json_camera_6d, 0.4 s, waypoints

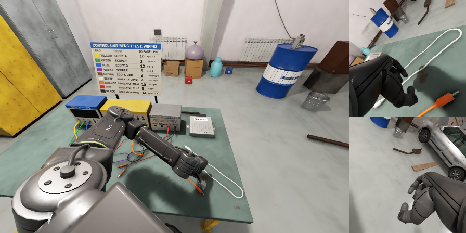R 587 378 210, -2 71 71, 91 -28 31, 14, tips 14 21 90, 14 58 91, 6 37 62, -8 34 55, -18 33 50. L 116 257 565, 3 77 63, -72 46 -52, 13, tips 14 -22 91, 14 -58 92, 5 -37 62, -8 -34 56, -18 -33 50. Base. Head 35 42. Camera 610, 0 -74 -67
{"right": {"position": [0.587, 0.378, 0.210], "rotation": [-0.420, -0.648, 0.635, 0.907, -0.281, 0.313], "gripper": 0.014, "thumb": [0.014, 0.021, 0.090], "index": [0.014, 0.058, 0.091], "middle": [0.006, 0.037, 0.062], "ring": [-0.008, 0.034, 0.055], "little": [-0.018, 0.033, 0.050]}, "left": {"position": [0.116, 0.257, 0.565], "rotation": [0.694, 0.439, -0.571, -0.720, 0.457, -0.523], "gripper": 0.013, "thumb": [0.014, -0.022, 0.091], "index": [0.014, -0.058, 0.092], "middle": [0.005, -0.037, 0.062], "ring": [-0.008, -0.034, 0.056], "little": [-0.018, -0.033, 0.050]}, "base": [0.000, 0.000, 0.000], "head": [0.611, 0.733]}

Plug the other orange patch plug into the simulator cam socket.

{"right": {"position": [0.587, 0.378, 0.210], "rotation": [-0.419, -0.649, 0.635, 0.908, -0.281, 0.312], "gripper": 0.014, "thumb": [0.014, 0.021, 0.090], "index": [0.014, 0.058, 0.091], "middle": [0.006, 0.037, 0.062], "ring": [-0.008, 0.034, 0.055], "little": [-0.018, 0.033, 0.050]}, "left": {"position": [0.105, 0.310, 0.541], "rotation": [0.667, 0.444, -0.599, -0.744, 0.448, -0.496], "gripper": 0.013, "thumb": [0.014, -0.022, 0.091], "index": [0.014, -0.058, 0.092], "middle": [0.005, -0.037, 0.062], "ring": [-0.008, -0.034, 0.056], "little": [-0.017, -0.033, 0.049]}, "base": [0.000, 0.000, 0.000], "head": [0.609, 0.733]}
